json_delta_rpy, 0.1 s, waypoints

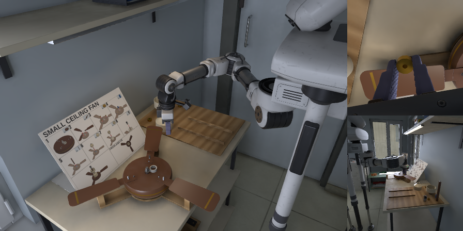R 639 78 938, 0 -1 -100, -57 82 -1, 22. Base. Camera 102 836 1624, 46 -69 -55, -84 -54 -2

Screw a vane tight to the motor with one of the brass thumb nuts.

{"arm": {"position": {"x": 1.4, "y": 60.6, "z": 11.0}, "rotation": {"roll": 0.4, "pitch": 0.2, "yaw": 11.0}, "grip": 0.00}, "base": {"forward": -0.3, "left": -0.3, "turn_left": 0.0}}
